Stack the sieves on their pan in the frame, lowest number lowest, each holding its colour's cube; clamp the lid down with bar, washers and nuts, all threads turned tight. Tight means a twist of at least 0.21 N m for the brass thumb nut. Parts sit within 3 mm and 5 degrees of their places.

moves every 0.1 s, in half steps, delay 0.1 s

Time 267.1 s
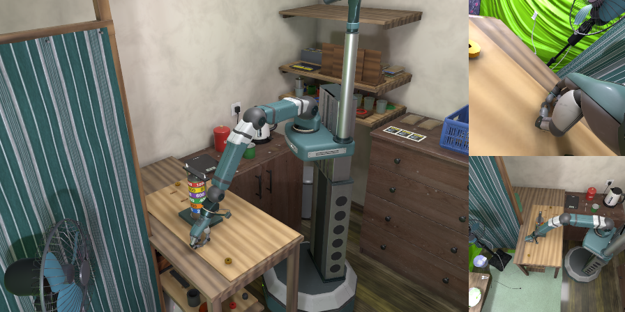C528 R451779575500600500425500434007t518530607i518561608m506544570e514660635

hold
Rm500500497
hold
R498494501
R498484501m500500497
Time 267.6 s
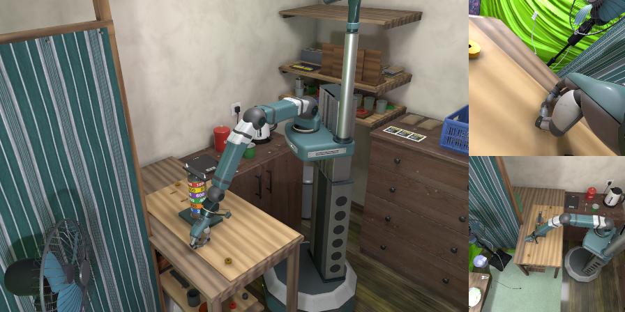C528 R451779575500600500425500434007t518530607i518561608m506544567e514660635

R501466502
R505448504
R510426508m500501498
R515412514
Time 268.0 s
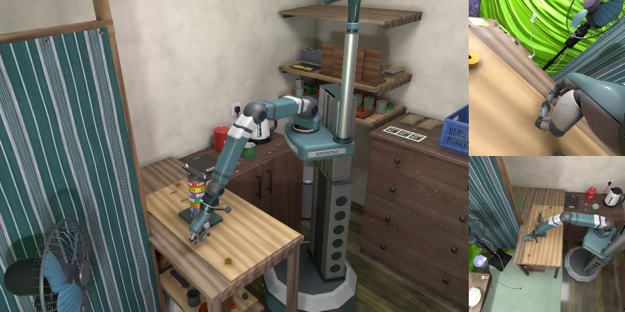C528 R452771575500600500424500434007t518530607i518561608m506544564e515654635

R517402522
R516402530500502500500
R513402537
R511402541502504499500
